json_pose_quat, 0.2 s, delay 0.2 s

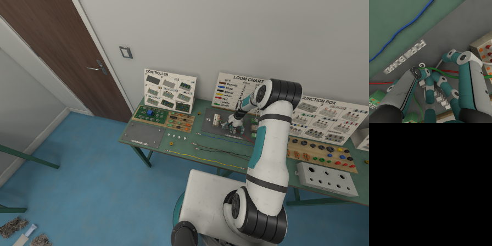R 625 -10 874, 0 0 -100, 100 -1 0, 2, tips 0 -8 147, 48 -14 146, 6 6 147, -7 7 147, -78 -25 147. Base. Camera 12 205 1760, 53 14 -83, 25 -97 0
{"arm": {"position": [0.625, -0.010, 0.874], "rotation": [0.001, -0.710, -0.704, -0.002], "gripper": 0.002, "thumb": [0.000, -0.008, 0.147], "index": [0.048, -0.014, 0.146], "middle": [0.006, 0.006, 0.147], "ring": [-0.007, 0.007, 0.147], "little": [-0.078, -0.025, 0.147]}, "base": [0.000, 0.000, 0.000]}

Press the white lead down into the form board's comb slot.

{"arm": {"position": [0.624, -0.010, 0.869], "rotation": [-0.002, -0.708, -0.706, 0.000], "gripper": 0.000, "index": [0.046, -0.015, 0.146], "middle": [0.005, 0.006, 0.147], "ring": [-0.005, 0.006, 0.147], "little": [-0.082, -0.027, 0.147]}}
